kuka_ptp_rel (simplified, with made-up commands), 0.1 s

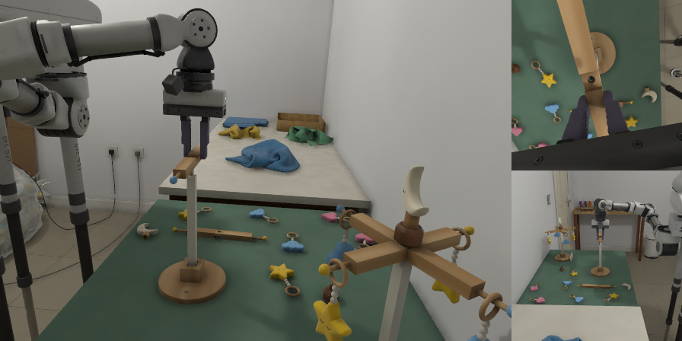R joints 76 110 -73 109 -66 100 118, 653 -127 278, 0 -1 -100, -99 -17 0, 21. Torso joints 578. Base. Camera 913 -747 456, -21 93 -30, 97 23 5

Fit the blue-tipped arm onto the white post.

PTP_REL {A1 -0.02, A2 -0.19, A3 -0.30, A4 0.22, A5 -0.26, A6 -0.26, A7 0.08}
GRIP(0.4)
